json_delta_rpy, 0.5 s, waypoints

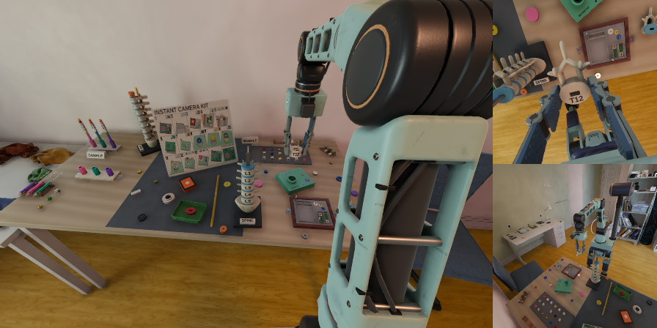R 518 -38 348, -1 0 -100, -5 -100 0, 42. Base. Camera 6 133 702, 77 -2 -63, -2 -100 0

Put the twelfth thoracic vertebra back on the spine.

{"arm": {"position": {"x": 7.2, "y": 154.7, "z": 94.6}, "rotation": {"roll": -0.1, "pitch": -0.5, "yaw": 0.5}, "grip": 0.26}}
